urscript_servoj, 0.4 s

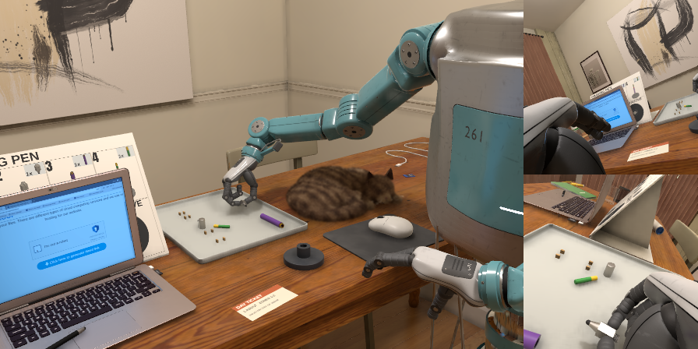R joints 0 51 34 50 87 -72 -52, 333 -633 23, 1 34 -94, 100 -4 0, 3, tips 18 33 106, 19 59 107, 6 44 65. L joints 26 52 -66 125 -2 -8 59, 342 27 113, 12 -66 -74, -61 54 -58, 96, tips 15 12 123, 21 -106 124, 4 -106 125. Torso joints 295. Base. Camera 823 566 535, -40 -86 -31, -90 43 -4
servoj([0.0081, 0.8893, 0.5874, 0.8781, 1.5232, -1.2585, -0.9055]) # right
rq_move(248) # right
set_thumb([0.018, 0.033, 0.106]) # right
set_index([0.019, 0.059, 0.107]) # right
set_middle([0.006, 0.044, 0.065]) # right
servoj([0.4529, 0.9146, -1.1566, 2.1761, -0.0306, -0.1440, 1.0357]) # left
rq_move(0) # left
set_thumb([0.015, 0.012, 0.123]) # left
set_index([0.021, -0.106, 0.124]) # left
set_middle([0.004, -0.106, 0.125]) # left
set_torso([0.295])
set_base([0.000, 0.000, 0.0000])

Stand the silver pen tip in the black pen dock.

servoj([-0.0329, 0.8948, 0.6147, 0.9429, 1.5245, -1.2650, -0.8601]) # right
rq_move(255) # right
set_thumb([0.019, 0.037, 0.104]) # right
set_index([0.019, 0.054, 0.106]) # right
set_middle([0.006, 0.045, 0.064]) # right
servoj([0.4518, 0.9151, -1.1558, 2.1766, -0.0309, -0.1437, 1.0357]) # left
set_base([0.000, 0.000, -0.0003])
